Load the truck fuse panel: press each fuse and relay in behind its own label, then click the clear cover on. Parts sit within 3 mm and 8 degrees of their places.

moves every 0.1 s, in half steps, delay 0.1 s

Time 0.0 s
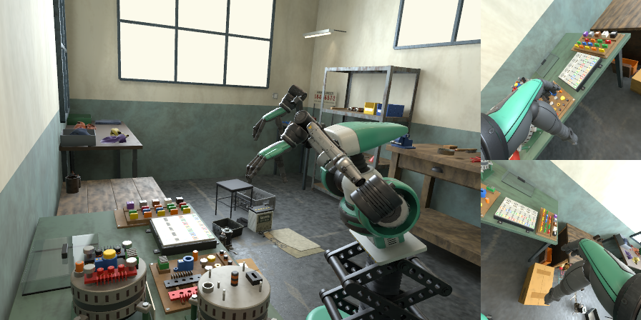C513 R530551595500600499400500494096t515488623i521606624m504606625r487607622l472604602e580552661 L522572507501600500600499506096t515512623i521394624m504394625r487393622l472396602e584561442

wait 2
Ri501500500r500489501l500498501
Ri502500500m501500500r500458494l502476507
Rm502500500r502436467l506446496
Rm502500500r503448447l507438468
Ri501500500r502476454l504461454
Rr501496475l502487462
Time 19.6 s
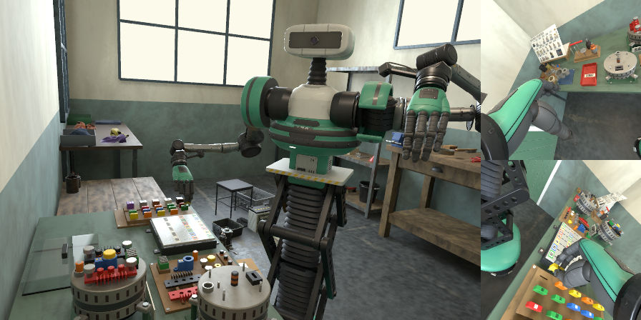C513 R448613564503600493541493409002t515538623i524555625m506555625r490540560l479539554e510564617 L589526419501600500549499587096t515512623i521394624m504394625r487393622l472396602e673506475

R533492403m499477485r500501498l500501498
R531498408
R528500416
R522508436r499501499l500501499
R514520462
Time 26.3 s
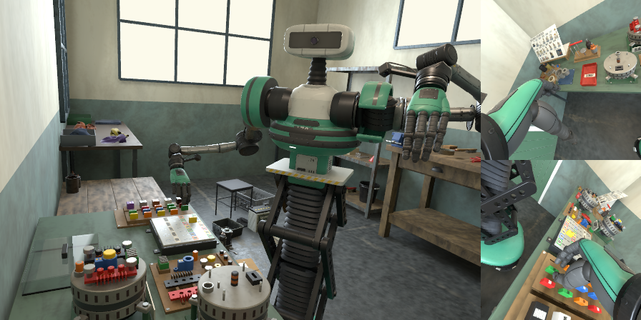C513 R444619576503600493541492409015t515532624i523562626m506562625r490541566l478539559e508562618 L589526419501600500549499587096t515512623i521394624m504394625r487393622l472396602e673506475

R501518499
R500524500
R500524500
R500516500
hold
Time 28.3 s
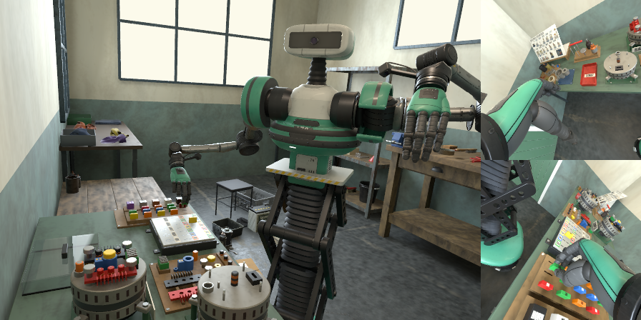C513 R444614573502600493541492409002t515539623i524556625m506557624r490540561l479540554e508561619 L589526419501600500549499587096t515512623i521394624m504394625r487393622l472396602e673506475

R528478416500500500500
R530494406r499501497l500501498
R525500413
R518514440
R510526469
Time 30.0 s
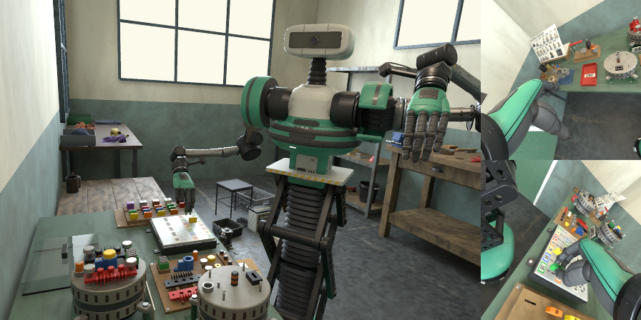C513 R451617551502600490539490408002t515539623i524556625m506557624r490542556l478542551e509566614 L589526419501600500549499587096t515512623i521394624m504394625r487393622l472396602e673506475

R500510500
R500510500i494473485r500501499
R500510500
hold
hold
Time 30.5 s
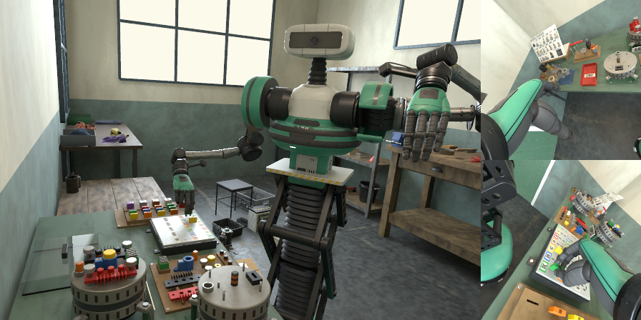C513 R451619552503599489538489408002t515539623i523556625m506557624r490543556l478542551e510567614 L589526419501600500549499587096t515512623i521394624m504394625r487393622l472396602e673506475

hold
R500510497t511549463i494470483m498474483
R500514497t511550461i494469482m498473482
R500518500
R500520500
R501522499
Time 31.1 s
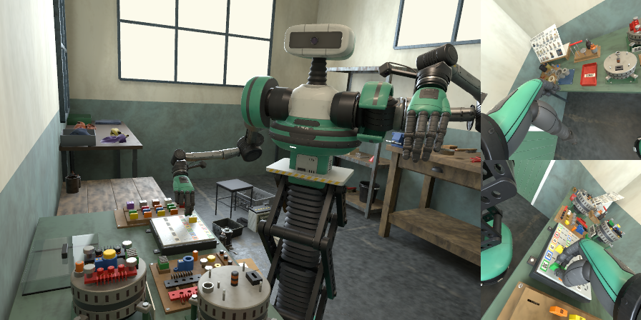C513 R451621552503599489538489408002t515540623i523556625m507557624r490543556l478542551e510567613 L589526419501600500549500587096t515512623i521394624m504394625r487393622l472396602e673506475

R501526499t510550461i494470483
hold
hold
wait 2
R499508499
R499500499t507542474i495477489m498479488
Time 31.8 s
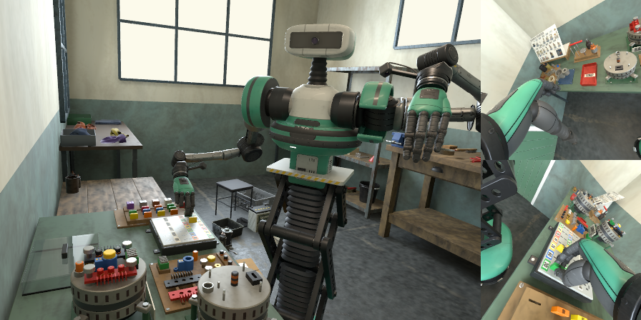C513 R451622552502599489538489408002t515540623i523556625m507557624r490543556l478542551e510568613 L589526419501600500549500587096t515512623i521394624m504394625r487393622l472396602e673506475

R500500497t502516494i498492497m499492497
Rt500499500i499500500m500500499
R501500499t500499500i499501500m500501500
Rt500499499i500502499m500502499
Rt500499499i500502499m500502499
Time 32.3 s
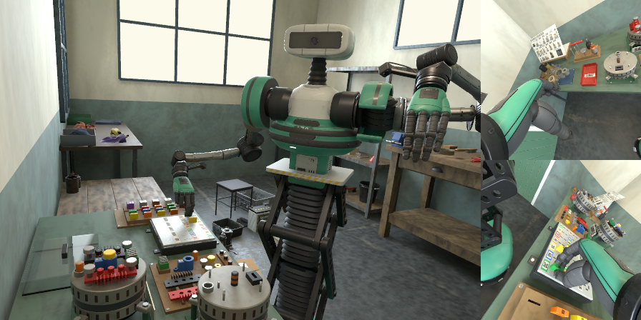C513 R451622552503599489538489408007t515537624i523558626m507559625r490543556l478542551e510567613 L589526419501600500549499587096t515512623i521394624m504394625r487393622l472396602e673506475

Rt500496500i500505500m500504500r500499501l500499501
Rt500495501i500504501r500499502
R500498500i500502500m500501501r500500505l500499504
R500482500t500498501r500499504l500499504e503502497
R496466501r500499507l501499506
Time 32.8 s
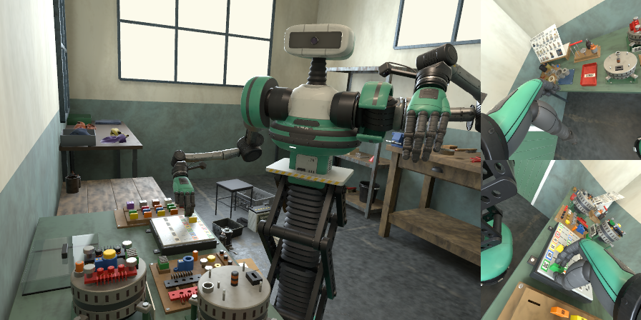C513 R451621552503599489538489408016t515532624i523562625m507562625r490542559l478540553e510567613 L589526419501600500549499587096t515512623i521394624m504394625r487393622l472396602e673506475

R470462500
R441468501501498501500r500499505l501499504
R414482501504498502500r500500502l500500502
R398496502504496502500
R390500502504496502500
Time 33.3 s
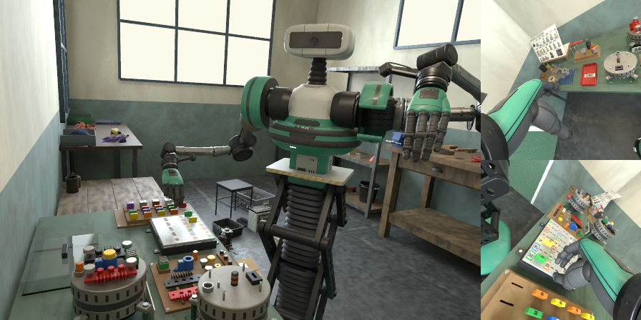C513 R437614552502600490539490408016t515531625i523562625m507561625r490540566l479539559e500567612 L589526419501600500549499587096t515512623i521394624m504394625r487393622l472396602e673506475

R391500501506498503500
R404504500506498503500
R422510502
R452522501
R477530499
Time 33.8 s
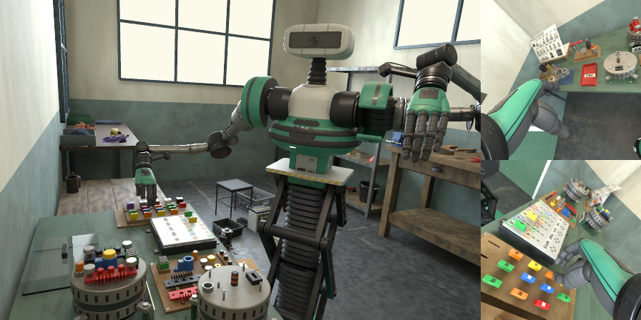C513 R412616552502600493541493409016t515531625i523562625m507561625r490541566l478539559e475563602 L589526419501600500549499587096t515512623i521394624m504394625r487393622l472396602e673506475

R494524500
R499512501
R500504500501500501500
hold
hold
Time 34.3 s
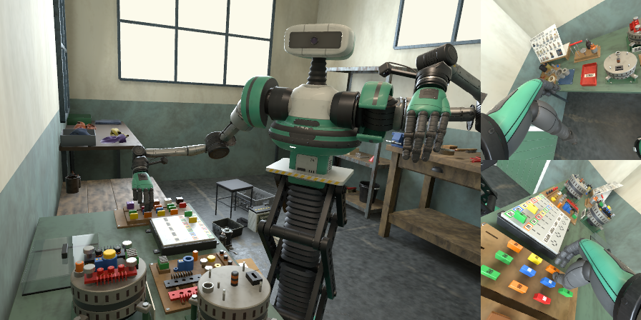C513 R412620552501600494541494409016t515531625i523562625m507561625r490541566l478539559e474564601 L589526419501600500549499587096t515512623i521394624m504394625r487393622l472396602e673506475

hold
hold
R503508497
R503518494
R502522496
R499520499
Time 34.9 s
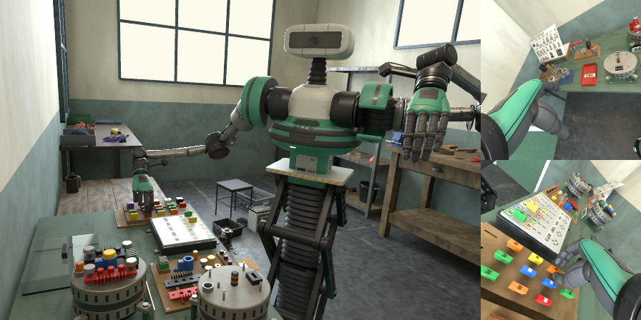C513 R412623551502600494541494409016t515531625i523562625m507561625r490541566l478539559e475564600 L589526419501600500549499587096t515512623i521394624m504394625r487393622l472396602e673506475

R500512500
hold
hold
Rt500504499i500499500m500498500
R500500500t500506499i500496500m500495500
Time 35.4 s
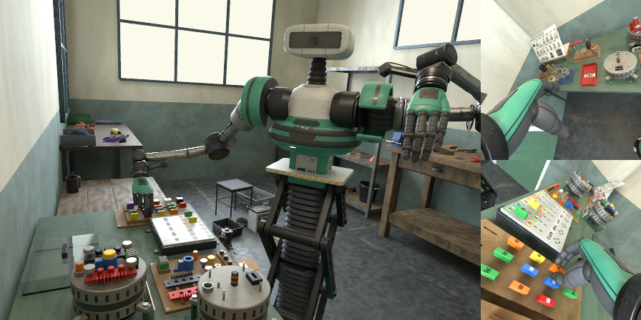C513 R412624551501600494541494409015t515531625i523562625m507561625r490541566l478539559e475565600 L589526419501600500549499587096t515512623i521394624m504394625r487393622l472396602e673506475

Rt500506500
Ri500496500m500495500
Rt500498500i500496500m499500500
Ri500496500
Rt501510497i500497499m499495498
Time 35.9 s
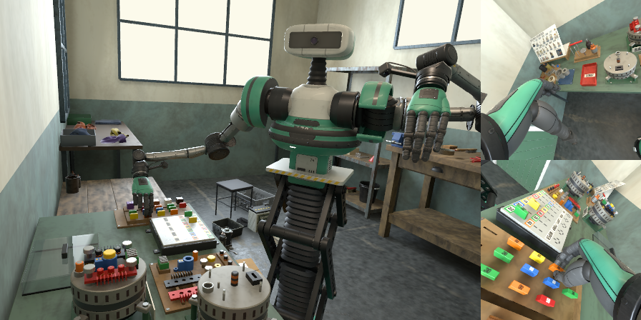C513 R412624551501600494541494409008t515535625i523557625m506557626r490541566l478539559e475565600 L589526419501600500549499587096t515512623i521394624m504394625r487393622l472396602e673506475

Rt504532487i498489495m499485493r500500498l501500498
Rt507547473i496481490m499478487r500500497
Rt508548467i495476487m499475484l501500497
R500496500i495475486r500500497
R500482500i494475486r500500497l500500498
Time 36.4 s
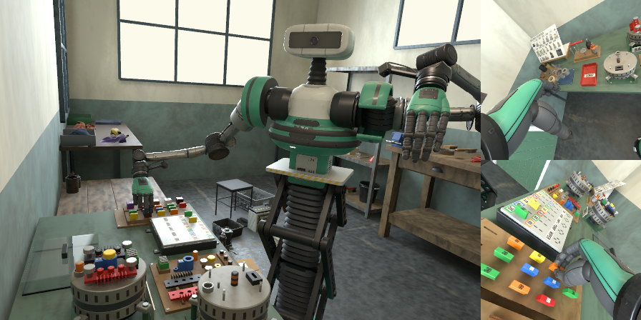C513 R412625552501600494541494409002t516539624i524556625m506556625r490540563l479539557e475565600 L589526419501600500549499587096t515512623i521394624m504394625r487393622l472396602e673506475

R501464499t507546468l500500498
R504442499i495474486r500500497l500501498
R513430496
R543442484r500501497l500501498
R575466468
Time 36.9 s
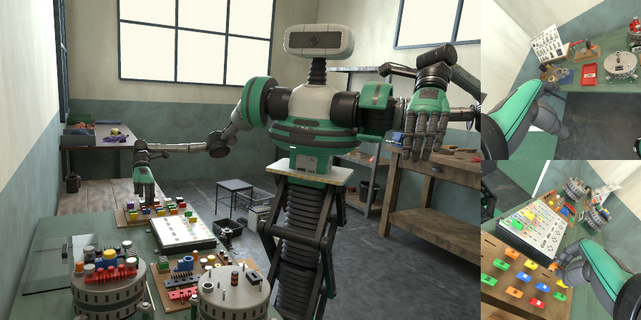C513 R415611550501600494541494409002t516540623i524557625m506556625r490541559l479540554e477563604 L589526419501600500549499587096t515512623i521394624m504394625r487393622l472396602e673506475

R595486461
R602496457499500499500m498474483r499501498l500501498
R605500454
R605502454
R602500457
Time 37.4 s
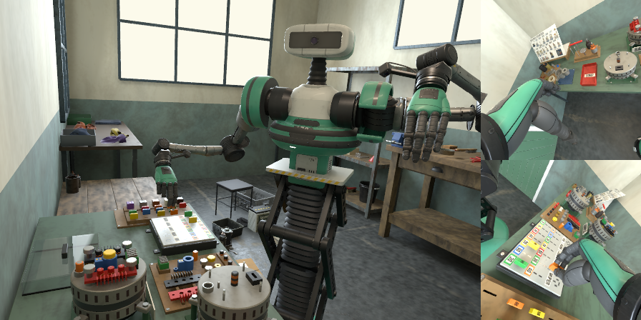C513 R438609540501600494541494409002t516540623i524557625m507556625r490542556l478542551e491568608 L589526419501600500549499587096t515512623i521394624m504394625r487393622l472396602e673506475

R599502459
R585508465
R563518471
R536528483
R516536493
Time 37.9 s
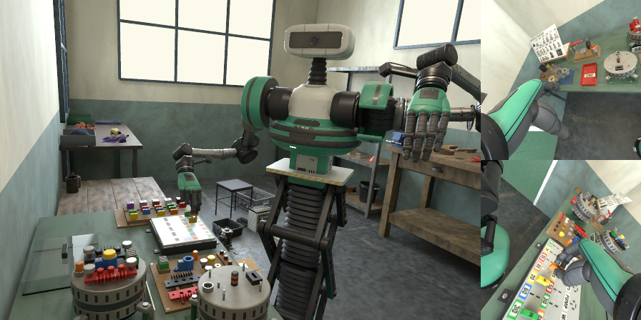C513 R460612530501600494541494409002t516540623i524557625m507556625r490542556l478542551e505569610 L589526419501600500549499587096t515512623i521394624m504394625r487393622l472396602e673506475

R504528499t506545469r500501500
R500512500
hold
R500500500
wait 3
R497502500497498500500
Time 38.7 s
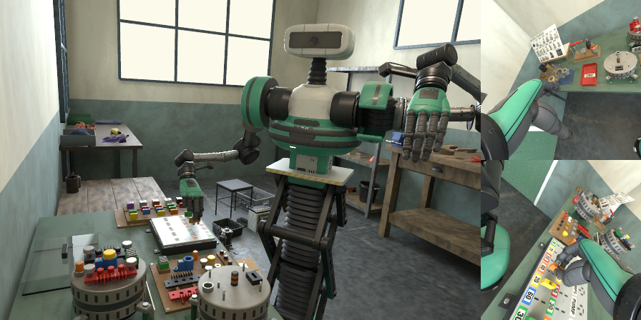C513 R461617530501600494541494409002t516540623i524557625m507556625r490543556l478542551e507570610 L589526419501600500549499587096t515512623i521394624m504394625r487393622l472396602e673506475

R496502501494496497500
R494504500493496496500
R497508500
R500510500
R500510500
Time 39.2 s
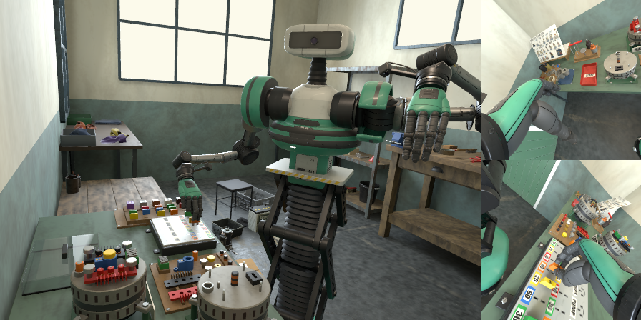C513 R460618530503599490543490410002t516540623i524557625m507556625r490543556l478542551e506570609 L589526419501600500549499587096t515512623i521394624m504394625r487393622l472396602e673506475

R500508500
hold
hold
R501508499t507547466i494472484m497472481
R501514499t507549464i493471483m497471480
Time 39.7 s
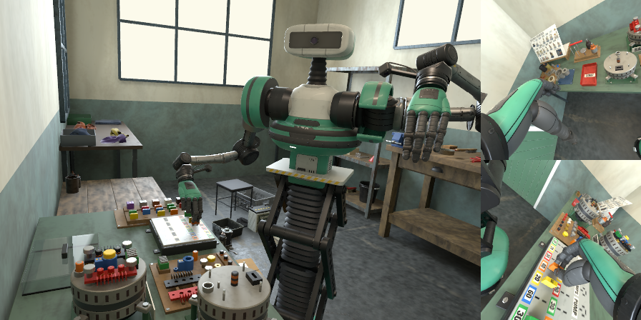C513 R460619530503599490543490410002t516540623i524557625m507556625r490543556l478542551e506571609 L589526419501600500549499587096t515512623i521394624m504394625r487393622l472396602e673506475

R500518500t508549463m497471479
R500518500
R501522499
R500522497
Rt509551460i494472484m497472481
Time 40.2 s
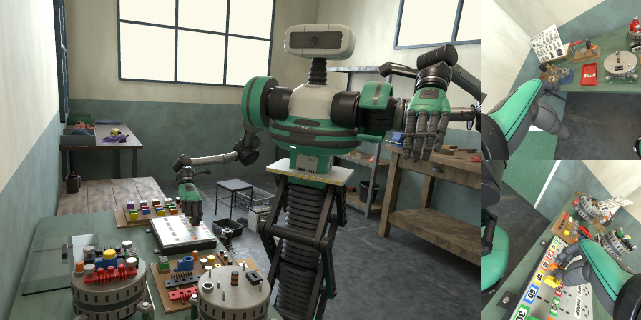C513 R460622530503599490543490410002t516540623i524556625m506556625r490543556l478542551e506571609 L589526419501600500549500587096t515512623i521394624m504394625r487393622l472396602e673506475

hold
hold
R499510499
R500502500t506542474i496478489m498478487
R500500497t501516494i499492497m499492496
Rt500499500i500501500m500500499
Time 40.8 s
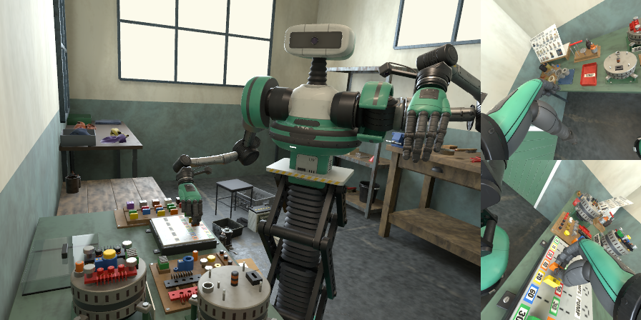C513 R460622530503600491543490410002t516540623i524557625m506556625r490543556l478542551e506571609 L589527419501600500549499587096t515512623i521394624m504394625r487393622l472396602e673506475

Rt500499500m500501500
R500502500500500500500t500499500i499502500m500502500
Rt500499499i500502500m500502500
Rt500496500i500505500m500504500r500499501l500499501
Rt499495500m500504500r500497503
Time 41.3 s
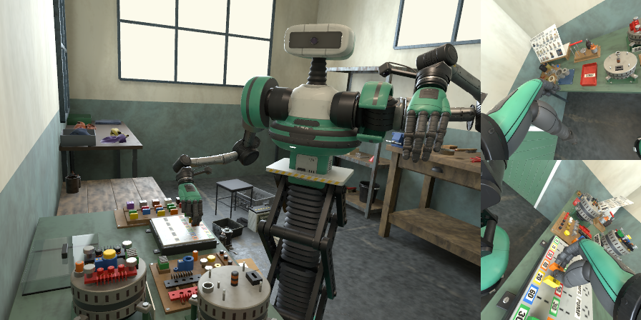C513 R460622530503600491543490410008t516536624i523559625m506559625r490543556l478542551e506571609 L589526419501600500549499587096t515512623i521394624m504394625r487393622l472396602e673506475

R500496500i500502500m500502500r500498506l501498505
R500482500t499496501i500499500r500499504l501499504
R496470504t499497501r500500503
R477464513t499499500r500500502l501499503
R452470525501500501500t500501500r500500502
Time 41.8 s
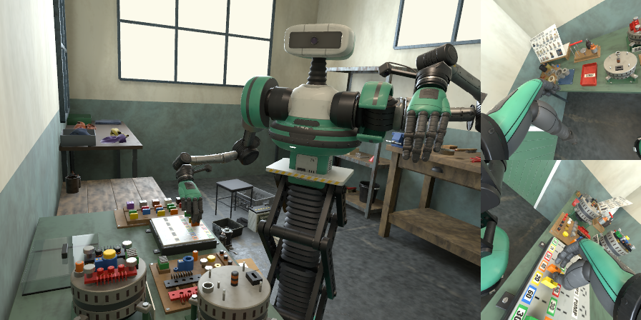C513 R460619530503600491543490410016t515531624i523562625m506562625r490540561l479540555e506570609 L589526419501600500549499587096t515512623i521394624m504394625r487393622l472396602e673506475

R428482537r500500502l500499503
R412494547503502500500r500500502l500500502
R406500552r500500502
R406500552r500500502
R406498549501500501500
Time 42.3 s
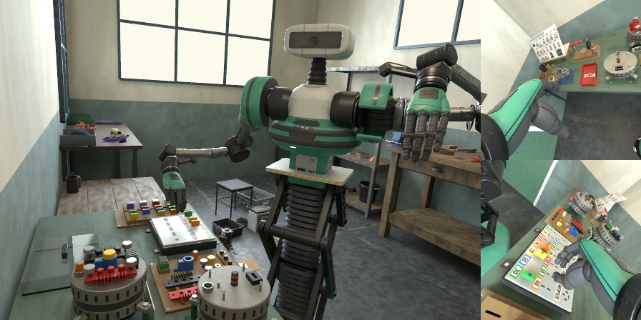C513 R442614540503600492542491410015t515532624i523561625m506562625r490540565l479539559e495568610 L589526419501600500549499587096t515512623i521394624m504394625r487393622l472396602e673506475

R406498549503502503500
R408500551
R409500549503502503500
R421504541
R438512533
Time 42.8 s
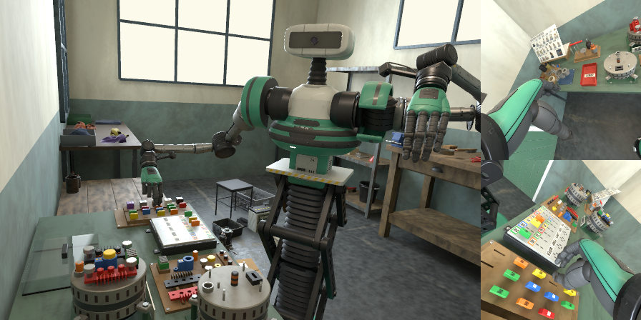C513 R415614555502600492541492409015t515532624i523561625m506562625r490540566l479539559e477562605 L589526419501600500549499587096t515512623i521394624m504394625r487393622l472396602e673506475

R463522521
R483530511
R494522503
R500512500
hold
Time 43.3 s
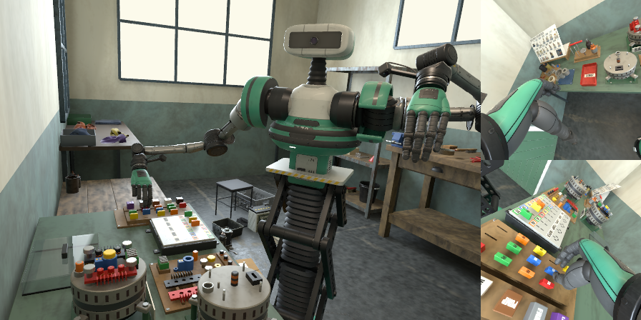C513 R409619559502600493541492409015t515532624i523561625m506562625r490540566l479539559e473561603 L589526419501600500549499587096t515512623i521394624m504394625r487393622l472396602e673506475

hold
R500500500
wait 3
R500510500
R500520500
R500524500
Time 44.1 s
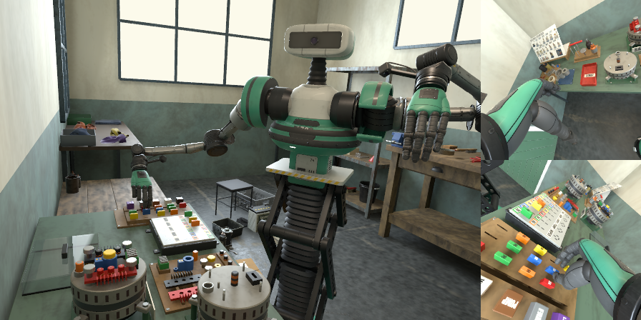C513 R409620559501600493541493409015t515532624i523561625m506562625r490540566l479539559e473562602 L589526419501600500549499587096t515512623i521394624m504394625r487393622l472396602e673506475

R500522500501502499500
R500514500
hold
hold
Rt500503500i500498500m500498500
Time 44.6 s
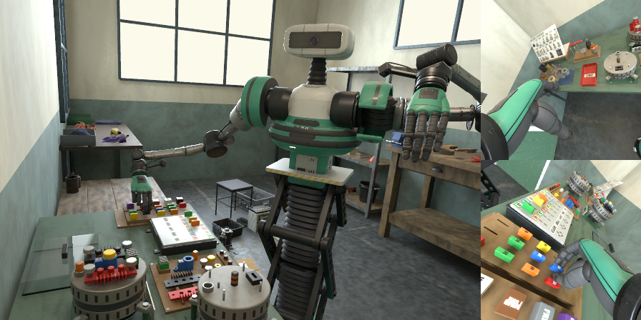C513 R409625559502600493541493409015t515532624i523561625m506562625r490540566l479539559e472562601 L589526419501600500549499587096t515512623i521394624m504394625r487393622l472396602e673506475

Rt500505500i500496500m500495500
Rt500505500i500496500
Rt500505500i500495500m500495500
Rt500503500i500495500m500495500
Rt501509497i500496498m500496498
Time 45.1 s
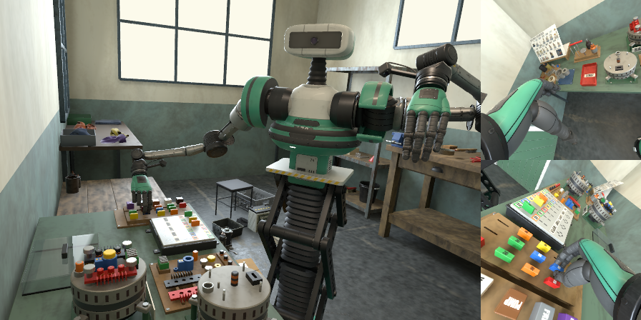C513 R409625559502600493541493409007t515536625i523558626m506557625r490540566l479539559e472562601 L589526419501600500549499587096t515512623i521394624m504394625r487393622l472396602e673506475

R500500500t503529486i497487494m499488493r500501498l500501498
Rt507545472i496479489m498480487r500500497l501500497
R499496499t508548467i495476487m498477485
R500484500i496474486m498476484r500500497l501501498
R500466500r500500497l501500498
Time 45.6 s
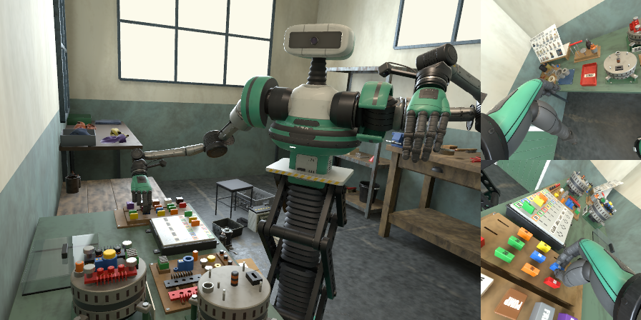C513 R409624559502600493541493409002t515539623i522557625m506556625r490540563l479539556e473562601 L589526419501600500549499587096t515512623i521394624m504394625r487393622l472396602e673506475

R503446500l500500498
R509434497r500500497l500500498
R536442491
R564460481r500501497l500501498
R587482473
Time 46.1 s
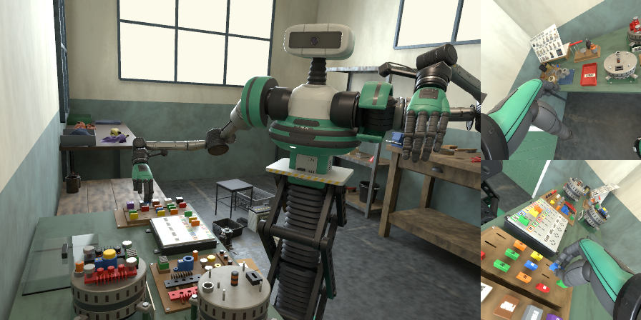C513 R413611557501600493541493409002t516539623i523557625m506556625r490540559l479540554e479562607 L589526419501600500549499587096t515512623i521394624m504394625r487393622l472396602e673506475

R597494469
R602500468r500501498l500501499
R602500468
R602500468
R596502471t507545469r499501499l500501499
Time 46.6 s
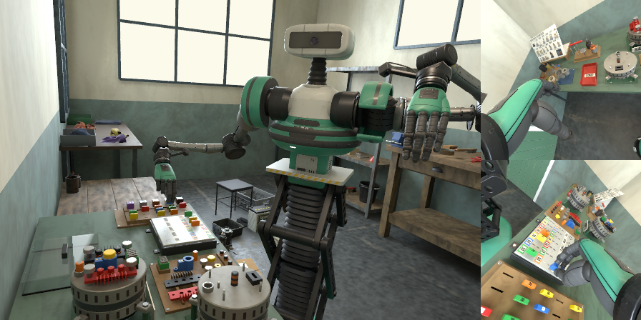C513 R436609550501600494540494409002t516539623i523557625m506556625r490542557l478541552e494566612 L589526419501600500549499587096t515512623i521394624m504394625r487393622l472396602e673506475

R579510476
R559520481
R533530488497500500500
R513534496
R503524497
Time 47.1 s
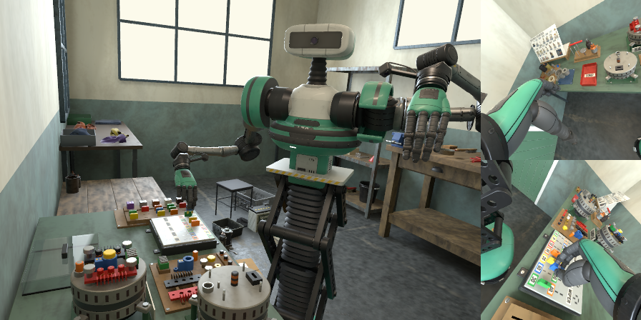C513 R454613544501600494541494409002t515539623i523557625m506556625r490542556l478542551e508567613 L589526419501600500549499587096t515512623i521394624m504394625r487393622l472396602e673506475

R500512500
hold
hold
R500500500
hold
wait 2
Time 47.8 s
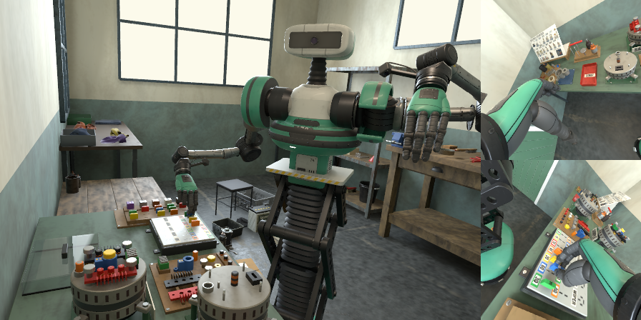C513 R454617544501600493541493409002t515539623i523557625m506556625r490542556l478542551e509568613 L589526419501600500549499587096t515512623i521394624m504394625r487393622l472396602e673506475

R499500501499496499500
R497502503496494496500
R497506503496494496500
R499508501497496497500
R500510500
R501510499
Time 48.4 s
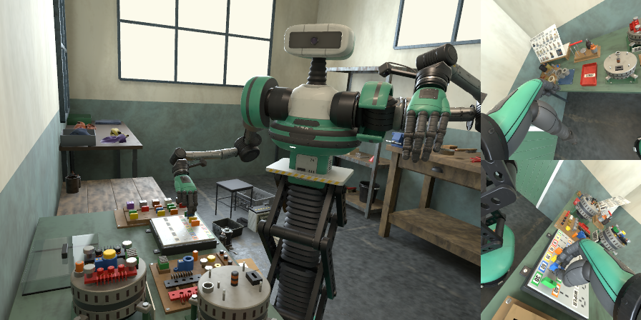C513 R454618545504600491544490411002t515539623i523557625m506556625r490542556l478542551e507568612 L589526419501600500549499587096t515512623i521394624m504394625r487393622l472396602e673506475

R501508499
R500506500
hold
hold
R500510500t507547466i494472484m498474482r500501500
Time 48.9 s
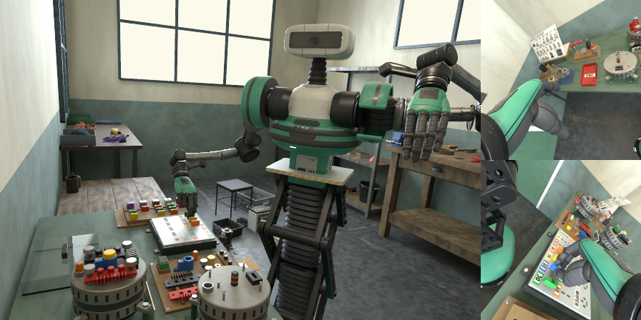C513 R454619544504600491544490411002t515539623i523557625m506556625r490542556l478542551e507568612 L589526419501600500549499587096t515512623i521394624m504394625r487393622l472396602e673506475

R500518500t508549463i494471483m498473481
R500522500
R500522500
R500528500
R500530500t509551460i494472484m498473482
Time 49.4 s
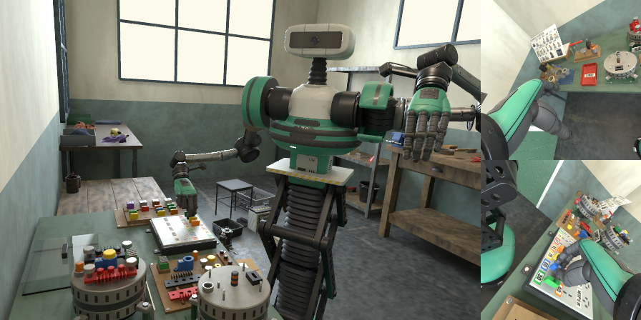C513 R454621544504599491544490411002t516539623i524556625m506556624r490543556l478542551e507568612 L589526419501600500549500587096t515512623i521394624m504394625r487393622l472396602e673506475

hold
hold
R500526497
hold
R499524499
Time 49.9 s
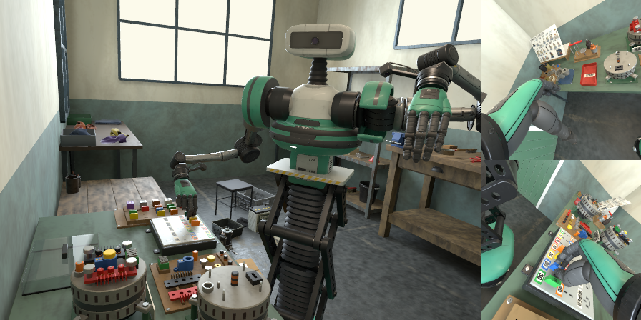C513 R454622545504599490544489411002t516540623i523556625m506556624r490543556l478542551e507569612 L589526419501600500549500587096t515512623i521394624m504394625r487393622l472396602e673506475

R499512499
R500502500t506542474i496478489m498479488
R501500499t502516494i498492497m500492496
Rt500499500i501500500m500500499
Rt500499500i501501500m499501500
Rt500499500i501502500m499502500
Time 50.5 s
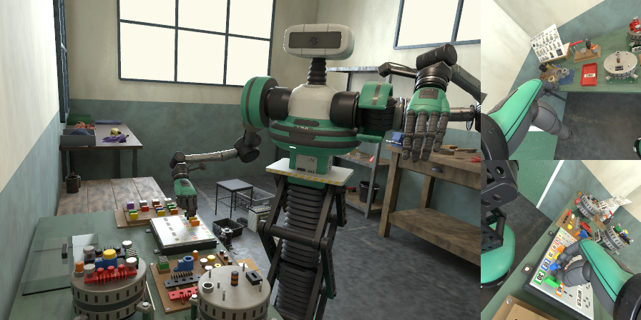C513 R454622544504599491544490411004t516538624i523557625m507556625r490543556l478542551e507568612 L589526419501600500549499587096t515512623i521394624m504394625r487393622l472396602e673506475

R499502499t500499499i500502500m500503500
R499502499t500497499i500504500m500505500
Rm500506500
Ri500501499m500507500
Rt500497500i500499500
